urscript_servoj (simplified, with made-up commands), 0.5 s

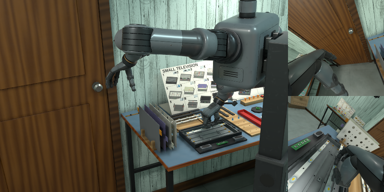R joints -27 31 -13 106 61 -50 -66, 315 -255 42, 2 3 -100, 51 86 3, 1, tips 17 32 107, 25 56 109, 6 44 64, -13 42 57. L joints 83 86 -86 118 -116 54 -118, 530 199 402, 0 1 -100, -100 0 0, 96, tips 17 13 122, 29 -106 123, 6 -107 125, -18 -107 121. Torso joints 866. Base. Camera -432 1310 968, 56 -73 -39, -81 -59 -5
right: servoj([-0.4636, 0.5418, -0.2246, 1.8460, 1.0612, -0.8769, -1.1522])
right: rq_move(251)
right: set_thumb([0.017, 0.032, 0.107])
right: set_index([0.025, 0.056, 0.109])
right: set_middle([0.006, 0.044, 0.064])
right: set_ring([-0.013, 0.042, 0.057])
left: servoj([1.4518, 1.4925, -1.5094, 2.0549, -2.0202, 0.9462, -2.0519])
left: rq_move(0)
left: set_thumb([0.017, 0.013, 0.122])
left: set_index([0.029, -0.106, 0.123])
left: set_middle([0.006, -0.107, 0.125])
left: set_ring([-0.018, -0.107, 0.121])
set_torso([0.866])
set_base([0.000, 0.000, 0.0000])

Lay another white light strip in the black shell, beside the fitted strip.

right: servoj([-0.5387, 0.5207, -0.2618, 1.8417, 1.0494, -0.8076, -1.2081])
right: rq_move(255)
right: set_thumb([0.018, 0.037, 0.105])
right: set_index([0.025, 0.050, 0.106])
right: set_ring([-0.013, 0.041, 0.057])
left: servoj([1.4519, 1.4932, -1.5093, 2.0566, -2.0217, 0.9466, -2.0502])
set_base([0.000, 0.000, 0.0004])
